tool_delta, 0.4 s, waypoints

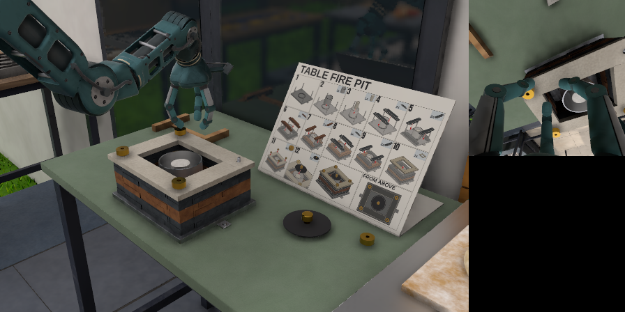R -106 437 1105, 0 100 -1, -20 -1 -98, 47, tips 0 -32 153, 27 16 152, -28 16 153. Base. Camera 603, -1 44 90, 100 2 0

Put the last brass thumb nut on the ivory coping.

R499500500500500500501t500500500i500500500m500500500 B500500500
